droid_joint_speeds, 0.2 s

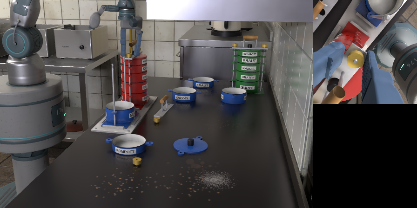R joints 2 11 114 -1 59 -107, 464 -16 238, -7 -1 -100, -96 -27 7, 33. Torso joints 19. Base. Camera 770 -1426 505, -12 94 -32, 99 13 0

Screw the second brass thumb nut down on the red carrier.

[-0.03, 0.01, -0.01, -0.13, -0.05, -1.48, 0.80, 0.000, 0.000, 0.000, 0.00]
